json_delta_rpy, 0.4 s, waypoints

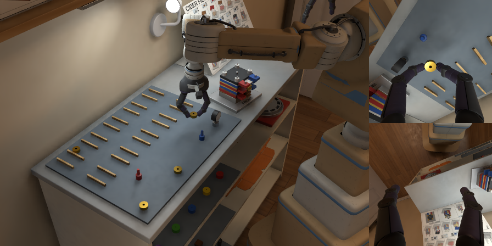R 387 -133 267, 0 0 -100, 0 100 0, 126, tips 0 -74 146, 0 74 147. L 341 449 79, 1 0 -100, 34 94 0, 21, tips 0 19 146, 0 -18 146. Base. Camera -534 1042 871, 66 -42 -62, -54 -84 0

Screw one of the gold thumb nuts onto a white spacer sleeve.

{"right": {"position": {"x": 0.3, "y": -0.4, "z": -0.2}, "rotation": {"roll": 0.0, "pitch": -0.1, "yaw": 0.0}}, "left": {"position": {"x": 25.5, "y": -55.5, "z": 56.9}, "rotation": {"roll": -0.2, "pitch": 0.5, "yaw": 25.7}, "grip": 0.04, "thumb": {"thumb_x": 0.0, "thumb_y": -9.1, "thumb_z": -3.1}, "index": {"index_x": 0.0, "index_y": 12.4, "index_z": -5.1}}}
